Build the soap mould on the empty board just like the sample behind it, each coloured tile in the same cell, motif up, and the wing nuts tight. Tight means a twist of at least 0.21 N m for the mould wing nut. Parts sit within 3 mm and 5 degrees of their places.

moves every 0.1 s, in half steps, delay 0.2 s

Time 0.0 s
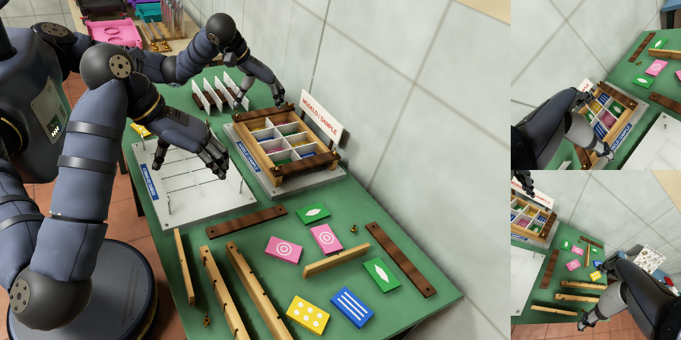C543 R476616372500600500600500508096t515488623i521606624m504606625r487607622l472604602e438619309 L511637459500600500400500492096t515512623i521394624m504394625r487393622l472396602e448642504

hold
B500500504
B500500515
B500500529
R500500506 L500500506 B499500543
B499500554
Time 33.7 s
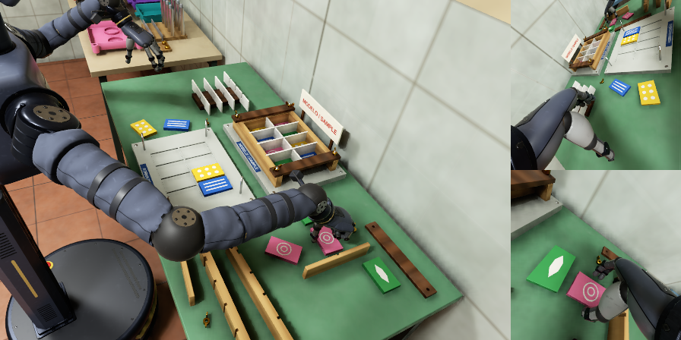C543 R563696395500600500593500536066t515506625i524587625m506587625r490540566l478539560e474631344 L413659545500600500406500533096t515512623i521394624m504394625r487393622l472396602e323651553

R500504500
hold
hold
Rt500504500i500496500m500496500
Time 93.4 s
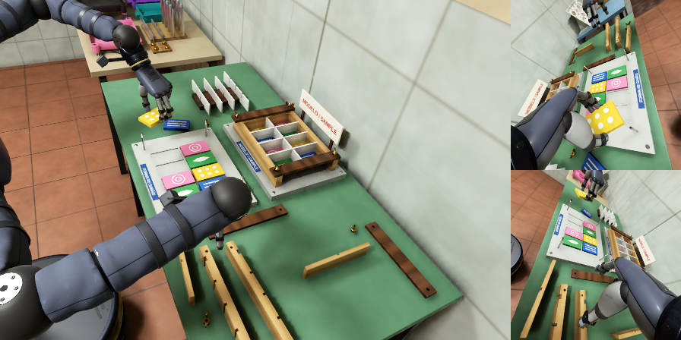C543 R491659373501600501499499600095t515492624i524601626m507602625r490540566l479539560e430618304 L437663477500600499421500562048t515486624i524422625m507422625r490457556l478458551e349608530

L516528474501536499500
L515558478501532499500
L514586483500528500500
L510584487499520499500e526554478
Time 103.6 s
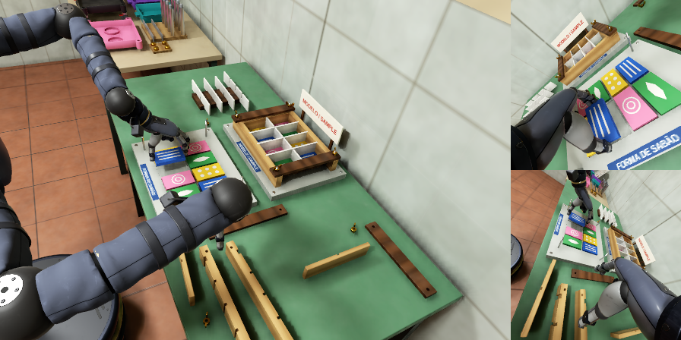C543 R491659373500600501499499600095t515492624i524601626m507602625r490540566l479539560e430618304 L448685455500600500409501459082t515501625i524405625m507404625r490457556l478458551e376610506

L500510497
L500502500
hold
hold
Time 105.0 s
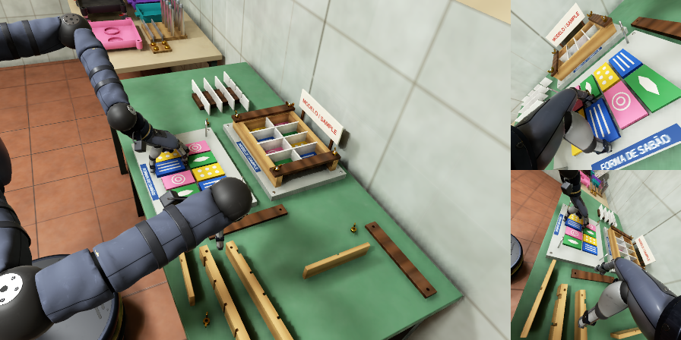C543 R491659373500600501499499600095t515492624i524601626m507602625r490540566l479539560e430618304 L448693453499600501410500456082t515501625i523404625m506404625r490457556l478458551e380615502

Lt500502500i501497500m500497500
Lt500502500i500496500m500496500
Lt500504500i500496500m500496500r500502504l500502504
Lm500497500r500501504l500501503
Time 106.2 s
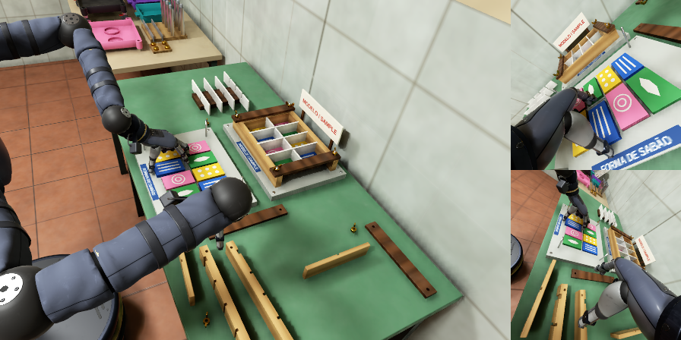C543 R491659373500600501499499600095t515492624i524601626m507602625r490540566l479539560e430618304 L448691453507600505410509457096t515508624i524398625m507398625r490459565l478461558e380614502

L510500504
hold
L497500497
L496500499
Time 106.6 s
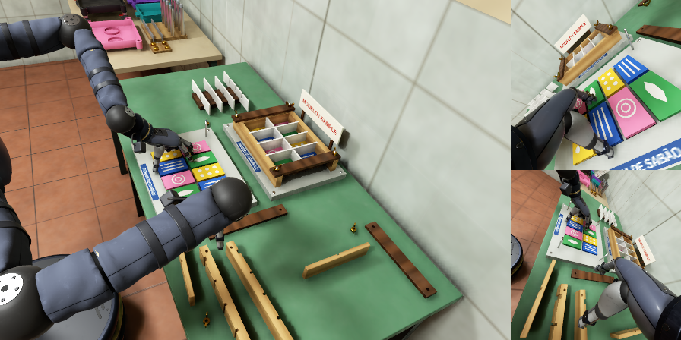C543 R491659373500600501499499600095t515492624i524601626m507602625r490540566l479539560e430618304 L451691454508600505411509456096t515509624i524398625m507398625r490459566l479461560e380615502

hold
hold
hold
hold
R501506493500508500500t500509500i500495499m500492500 L494476506500502500500e496476504
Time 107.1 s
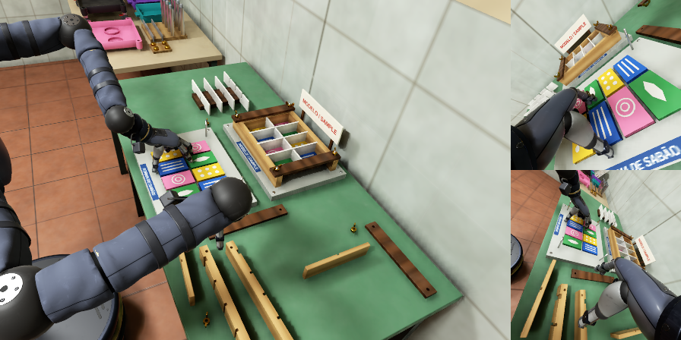C543 R491659373500600501499499600095t515492624i524601626m507602625r490540566l479539560e430618304 L450692454508600505411510456096t515509624i524398625m507398625r490459566l479461560e380615502

R504512484500518500500t500512500i500491499m500488500 L488450513500504500500
R504516476500526500500t500511500i500491499m500488500 L471434528500510500500
R503520470500532500500t500511500i500489500m500488500 L456426544500514503500
R505522469500534500500t500512500i500487500m500488500 L449424554500516503500e431442564
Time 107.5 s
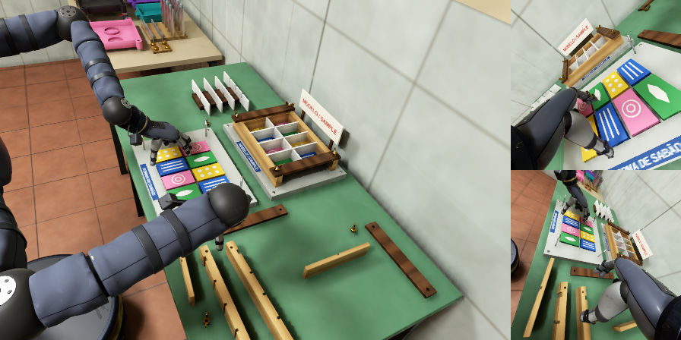C543 R492661370500600501508499600076t515502625i524593625m507592625r490540566l479539560e429617303 L448684456508600505409510459096t515509624i524398625m507398625r490459566l479461560e378610504

R505522469500534500500t500512500i500488500m500488500 L446430557499518501500e420446564
R506524467500534500500t500510500i500488500m500489500 L441442560497520503500e408458565
R508524469500534500500t500508500i500495500m500495500 L435456565499522504500e398468563
R508522469500536500500t500502500i500495500m500497500 L430474571499522504500
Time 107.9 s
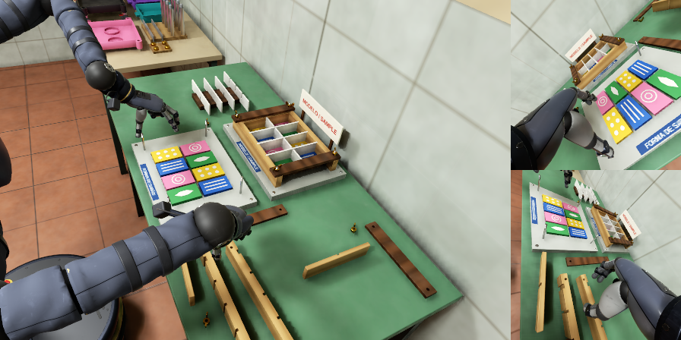C543 R493666363500600500533500594048t515515625i524579625m507577625r490540566l479539560e422616298 L437669468508600504405509471096t515509624i524398625m507398625r490459566l479461560e364599518

R505522469500536500500t500499500i500499500e477500484 L428488575499524504500
R505522469500534500500t501506499i500495500m500495499r500500499l500500499e478502488 L427492577499524504500
R508522469500534500500t500502500i500499500m500499500r500499500l500499500e481496491 L427492574499524504500
R506526467500534500500r500499500l500499500e483490492 L428492573500524503500
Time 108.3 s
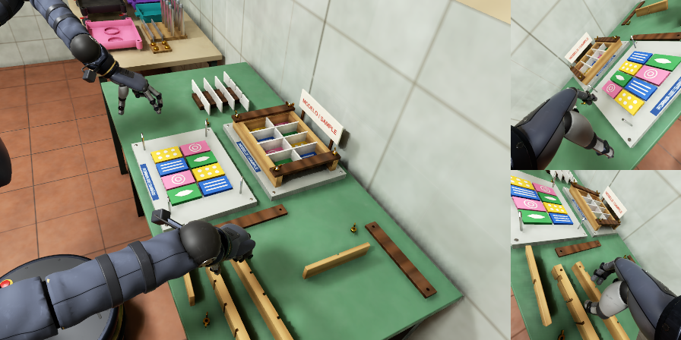C543 R495671356500600501558500582039t515519625i524573625m507573625r490540566l479539560e417615294 L421663484506600502401506488096t515509624i524398625m507398625r490459566l479461560e340595531

R506524467499534499500r500500501l500500501 L428492575500524503500
R508522469499534499500 L428492575499526504500
R506522470500534500500 L428490575499526504500
R506522473500530500500 L428492575502526504500
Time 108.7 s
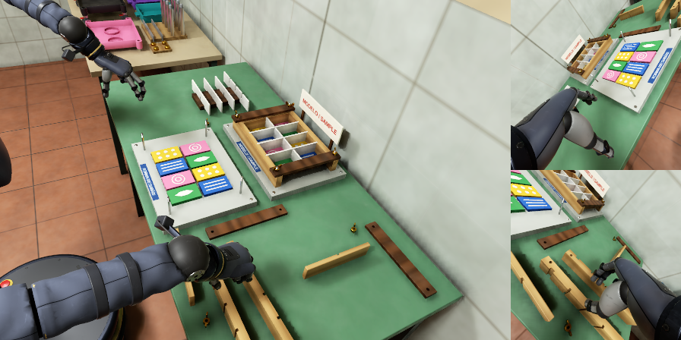C543 R497677349500600500577500564035t515521625i524572625m507572625r490540566l479539560e413614292 L405661500504600500400504507096t515509624i524398625m506398625r490459566l479461560e312598538

R505520477500524500500 L431492573502524504500
R504518484500518500500 L438494562502522504500e433522486
R501514490499510499500 L449496551500518503500
R501506496497504500500 L466496536500512503500
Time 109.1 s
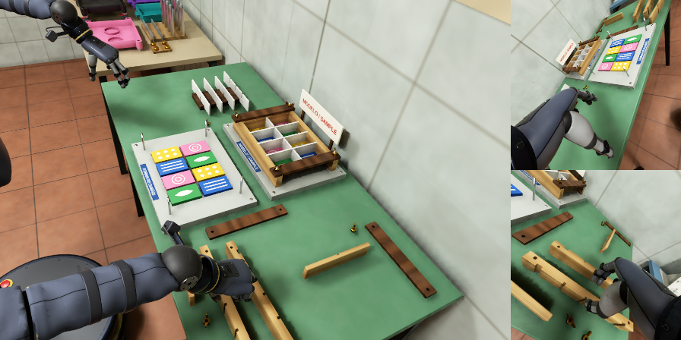C543 R498681344500600501589500546036t515521625i524572625m507572625r490540567l479539560e411612292 L390660517502600500403502524096t515509624i524398625m506398625r490459566l479461560e289605537

R501500499500502500500 L479498522500508503500
L492498512501504501500
L497500503
hold
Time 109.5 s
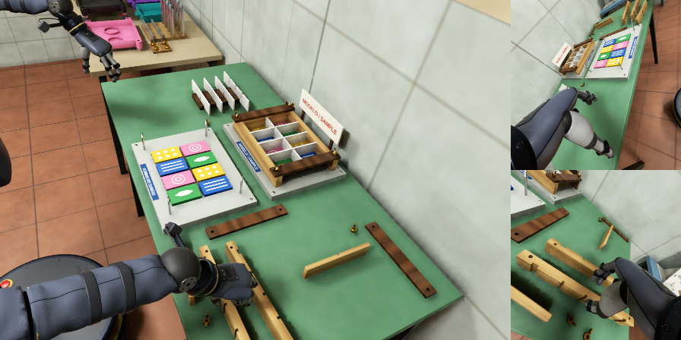C543 R498683343500600501590500543036t515521625i524572625m507572625r490540567l479539560e411612292 L383659524501600499406501533096t515509624i524398625m506398625r490459566l479461560e281609535

hold
R500500500
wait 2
R499522499499500501500
R499542499
R501544499
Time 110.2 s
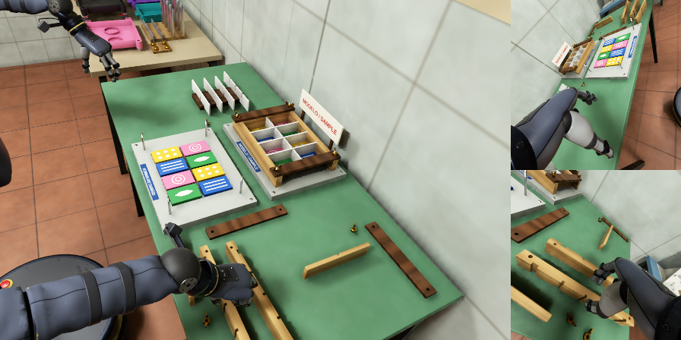C543 R498683343500600501590500543036t515521625i524572625m507572625r490540567l479539560e411612292 L383659524501600500406501533096t515509624i524398625m506398625r490459566l479461560e281609535

R503536500
R500526500499500499500
R497514500
R499506501
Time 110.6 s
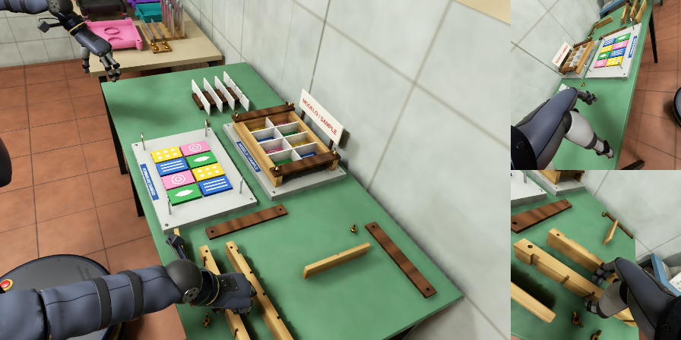C543 R498692342499600500590501543036t515521625i524572625m507572625r490540567l479539560e414613293 L383659524501600500406501533096t515509624i524398625m506398625r490459566l479461560e281609535

hold
hold
Rt500505500i500496500m500496500
Rt500506500i500495500m500495500
Rt500506500i500495500m500495500
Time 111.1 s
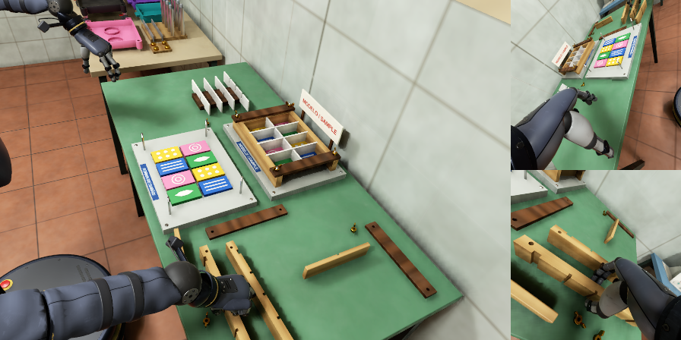C543 R498694343500600499590500543036t515521625i524572625m507572625r490540567l479539560e414613293 L383659524501600500406501533096t515509624i524398625m506398625r490459566l479461560e281609535

Rt500505500i500495500m500495500
Rt500505500i500495500m500495500
Rt500505500i500495500m500495500
Rt500505500i500495500m500495500
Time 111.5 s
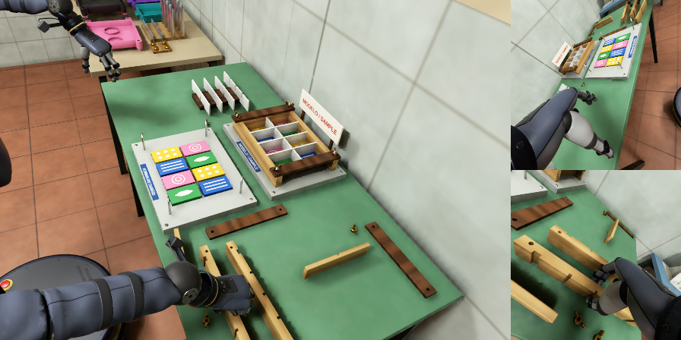C543 R498694343500600499590500543023t515528625i524566625m507566625r490540567l479539560e414613293 L383659524501600500406501533096t515509624i524398625m506398625r490459566l479461560e281609535

Rt500502499i500499499m500499499r500500499
Rt501509497i499496498m499496498r500500498l500500498
Rt501516495i499493498m499493497r500500497l501500497
Rt502519493i498491497m499491496r500500497
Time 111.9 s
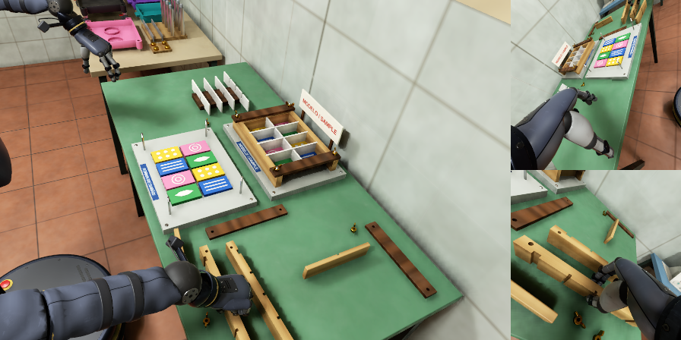C543 R498693343500600499590500543017t515530625i524562626m507562626r490540566l479539560e414613293 L383659524501600500406501533096t515509624i524398625m506398625r490459566l479461560e281609535

Rr500500497l501501497
Rt502518494i498490497m500491496r500500497
Rr500500497l500500498
Rt501518494r500500497l500500498
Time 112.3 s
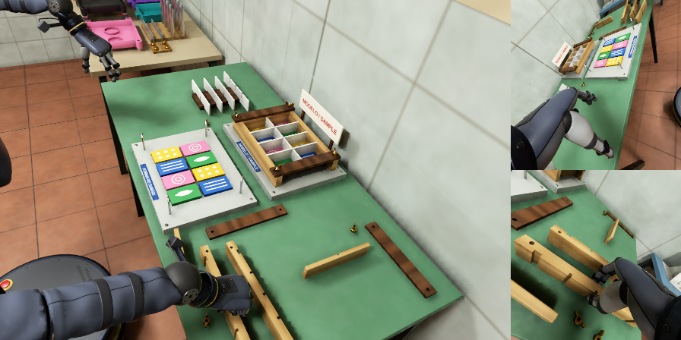C543 R498694342500600499590500543015t515533624i523562625m506562625r490540563l479539557e414613293 L383659524501600500406501533096t515509624i524398625m506398625r490459566l479461560e281609535

hold
Rr500501497l500501498
R500498500
hold
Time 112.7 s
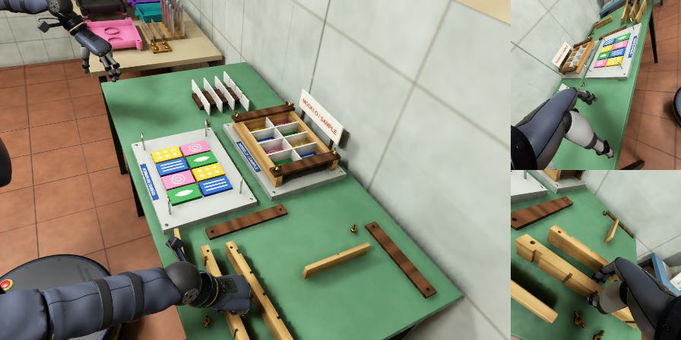C543 R498694342500600500590500543014t515532624i523562625m507562625r490540559l479540554e414613293 L383659524501600500406501533096t515509624i524398625m506398625r490459566l479461560e281609535

Rr499501499l500501498
hold
hold
R499490501i499491497r500501499
R499480501
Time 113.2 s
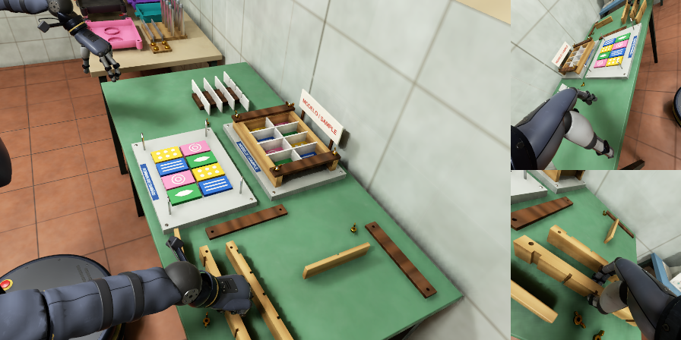C543 R498694342500600500590500543014t515532624i523562625m507562625r490542557l478541551e414613293 L383659524501600500406501533096t515509624i524398625m506398625r490459566l479461560e281609535

R499470507
R499460516
R497452530
R494446547
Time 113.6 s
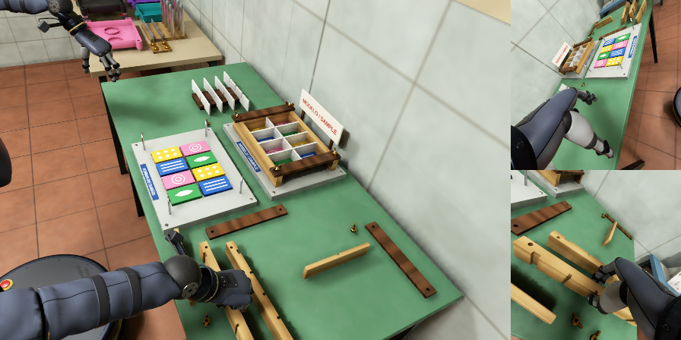C543 R498689344500600500590500543014t515532624i524562625m507562625r490542556l478541551e413612293 L383659524501600500406501533096t515509624i524398625m506398625r490459566l479461560e281609535

R493440568
R492438584
R491452594
R490466601
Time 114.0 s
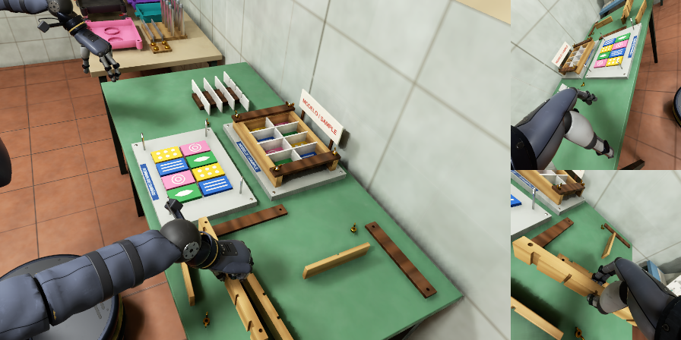C543 R497676356500600500590500543014t515532624i524562625m507562625r490542556l478541551e414613293 L383659524501600500406501533096t515509624i524398625m506398625r490459566l479461560e281609535

R490476606
R490482606
R490484606
R490484606e567520563
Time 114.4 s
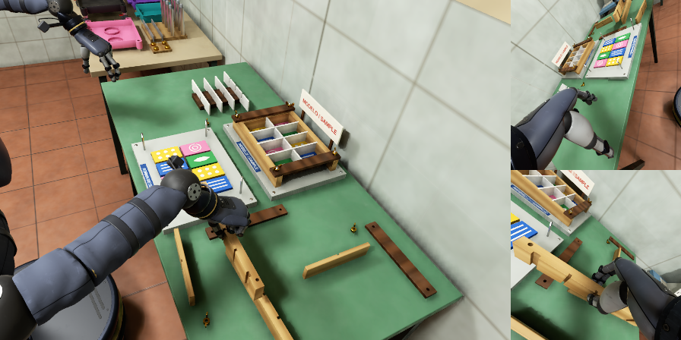C543 R495669378500600499590500543014t515532624i524562625m507562625r490542556l478541551e425617300 L383659524501600500406501533096t515509624i524398625m506398625r490459566l479461560e281609535

R489482608e566514573
R489482608e561512578
R490484606e557514585
R490484606e553510592
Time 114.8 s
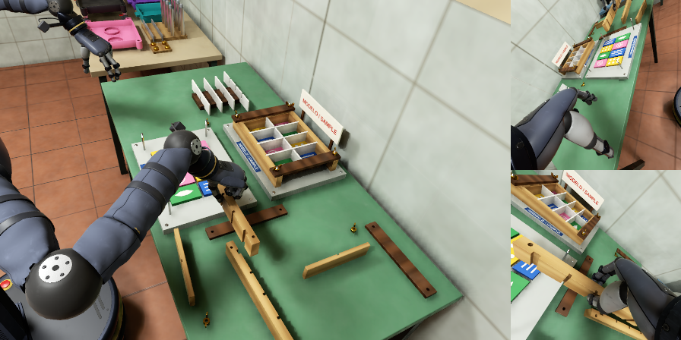C543 R493666402500600499590500543014t515532624i524562625m507562625r490542556l478541551e440622314 L383659524501600500406501533096t515509624i524398625m506398625r490459566l479461560e281608535

R490484606e546506591
R490482606e541502599
R489486608e534502604
R487492606e525502598
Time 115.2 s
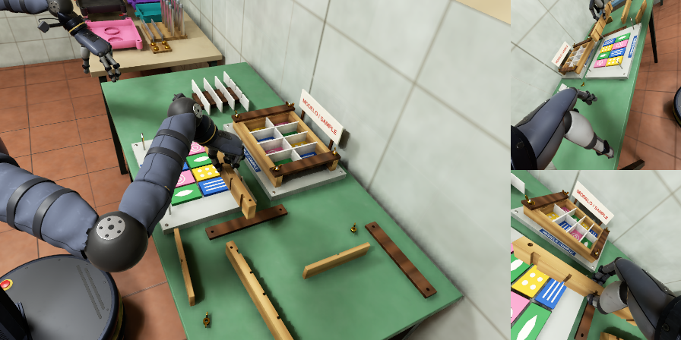C543 R491662426500600499590501543014t515532624i524562625m507562625r490542556l478541551e452624334 L383659524501600500406501533096t515509624i524398625m506398625r490459566l479461560e281609535

R489500605e518502600
R491510602e511506599
R491520585e503510581
R493524562e499512559
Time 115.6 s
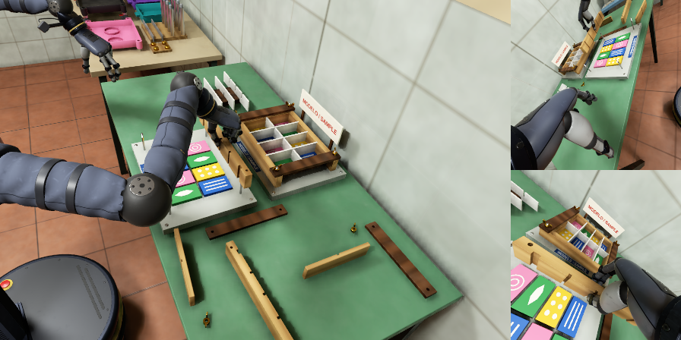C543 R489662450500600499590501543014t515532624i524562625m507562625r490542556l478541551e458624356 L383659524501600500406501533096t515509624i524398625m506398625r490459566l479461560e281608535

R495522537e498510537
R498518520e499506518
hold
R499500501
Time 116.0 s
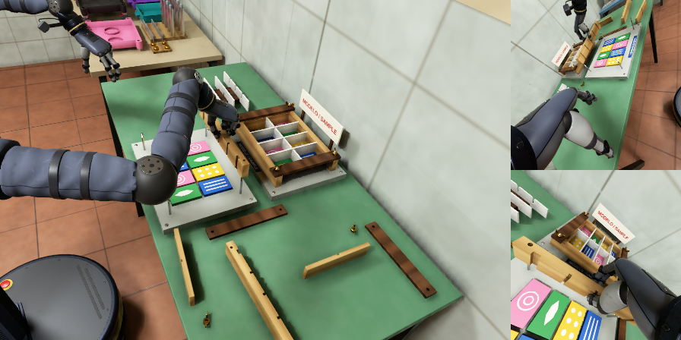C543 R487667462500600499590501543014t515532624i524562625m507562625r490542556l478541551e458626371 L383659524501600500406501533096t515509624i524398625m506398625r490459566l479461560e281608535

hold
hold
hold
R500508500503502500500
R500516500507504498500
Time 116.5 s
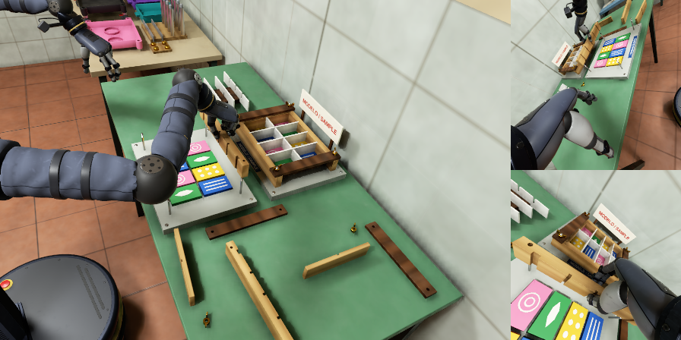C543 R487668463500600499590500543014t515532624i524562625m507562625r490542556l478541551e458627371 L383659524501600500406501533096t515509624i524398625m506398625r490459566l479461560e281609535

R499516499
R499512499
R500506500
R501504501
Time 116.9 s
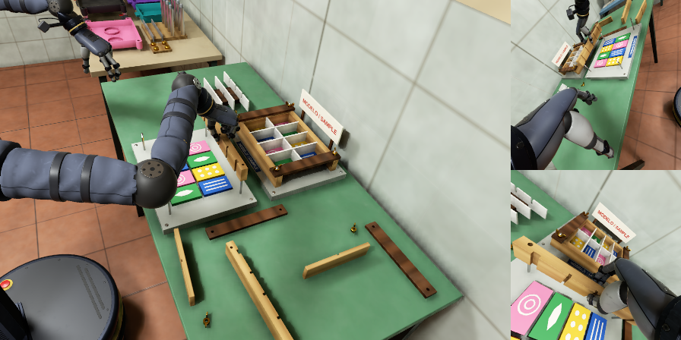C543 R487670463501600502591498541014t515532624i524562625m507562625r490542556l478541551e458629370 L383659524501600500406501533096t515509624i524398625m506398625r490459566l479461560e281609535

R500506500
R499508499
R499506499
hold
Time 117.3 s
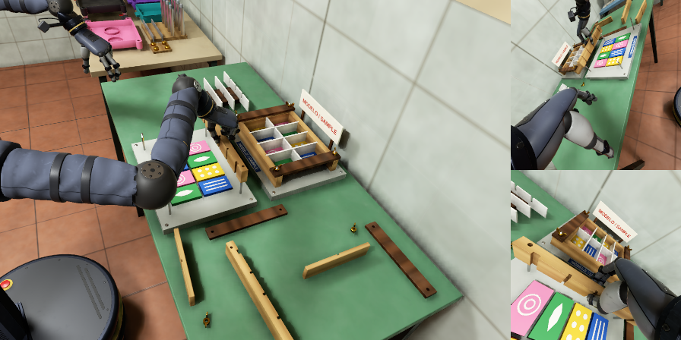C543 R487672463501600502591498541014t515532624i524562625m507562625r490542556l478541551e458630370 L383659524501600500406501533096t515509624i524398625m506398625r490459566l479461560e281609535

hold
hold
hold
R497506500
R497512500499500499500t502517495i499490497r500501499
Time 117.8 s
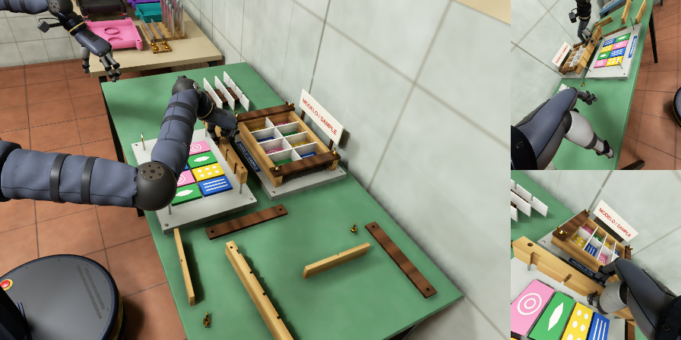C543 R487673463501600502591498541014t515532624i524562625m507562625r490542556l478541551e458630370 L383659524501600500406501533096t515509624i524398625m506398625r490459566l479461560e281609535

R500510500
R504504498
R501504499
R499504499
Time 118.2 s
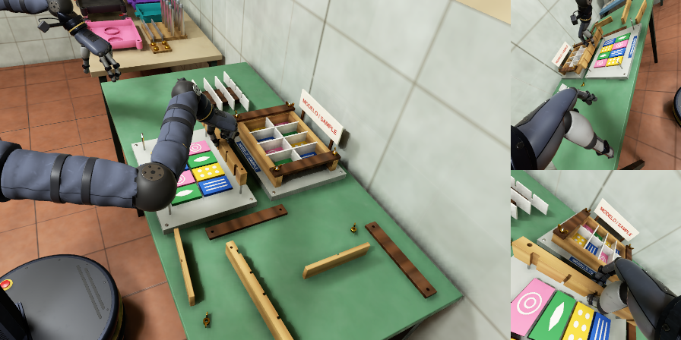C543 R487675463501600502591498541014t515532624i524561625m507562625r490543556l478541551e457631370 L383659524501600500406501533096t515509624i524398625m506398625r490459566l479461560e281609535

R499504501
R500504500
hold
hold
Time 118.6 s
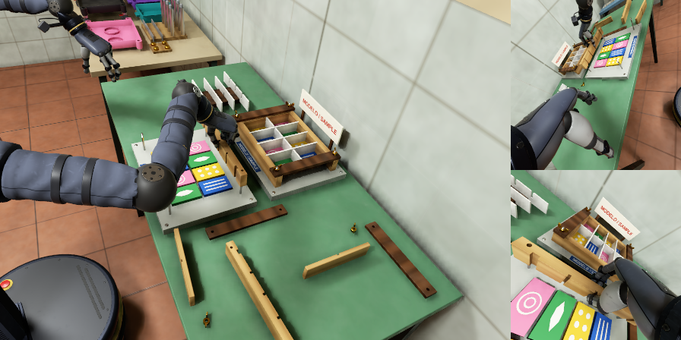C543 R487676463501600502591498541014t515532624i524561625m507562625r490543556l478541551e457631370 L383659524501600500406501533096t515509624i524398625m506398625r490459566l479461560e281609535

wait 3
R500500500t502514496i498493498m499494498
R500504500t502511497i499495498m499495498
R500516500t502508498i499496499m499496499
R500526500t501507499m500497499
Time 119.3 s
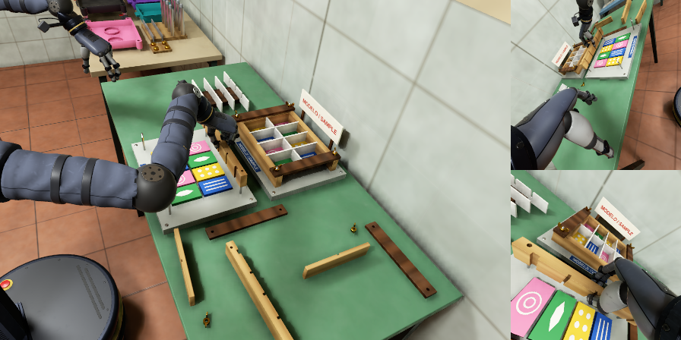C543 R487677463501600502591498541015t515532624i524561625m506562625r490543556l478541551e457632370 L383659524501600500406501533096t515509624i524398625m506398625r490459566l479461560e281609535

R499532499t501506499i499497499r500500501l500500501
R499530499t501505499m500497499r500499502l501500502
R500530500i500498499m500498499r500499503l501499502
R499528501r500499503l501499502
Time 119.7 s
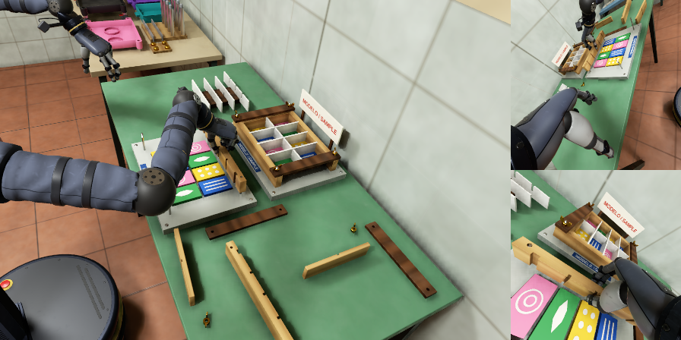C543 R487683463501600502591498541016t515531625i524562625m506562625r490543556l478541551e457634370 L383659524501600500406501533096t515509624i524398625m506398625r490459566l479461560e281609535

R500518500t501504498l500499502
R500510500r500499502
Rt500504499l500500502
R499502499t500503500i500499500m500499500r500500501
